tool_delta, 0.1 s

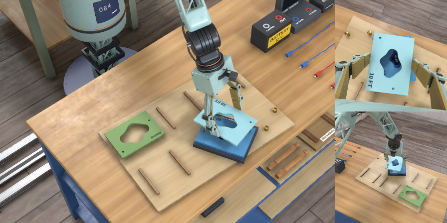R 133 1395 1068, 23 96 -18, -62 0 -79, 129. Camera 1500, -4 78 62, 100 5 0

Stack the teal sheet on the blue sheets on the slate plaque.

R512516504506501480491
